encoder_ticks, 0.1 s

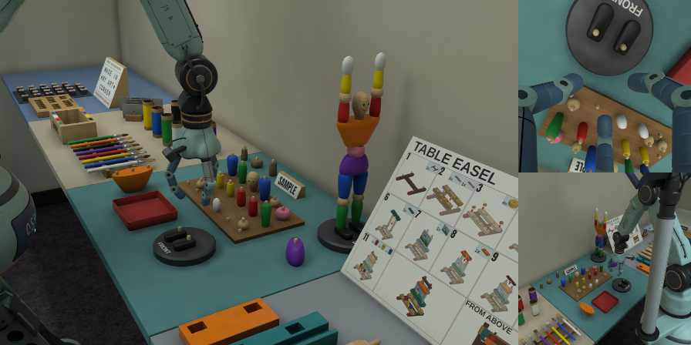R joints -3 30 119 -1 24 -105, 404 23 118, -1 0 -100, -33 94 0, 52, tips 0 -33 147, 30 18 146, -30 17 146. Torso joints 287. Base. Camera 318 -963 593, 20 90 -40, 98 -20 2
2011,2387,3407,2031,2323,856,52,0,-33,147,30,18,146,-30,17,146,287,0,0,2048

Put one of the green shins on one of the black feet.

1930,2403,3325,2016,2389,1001,40,0,-30,146,27,16,145,-27,15,145,287,0,0,2048
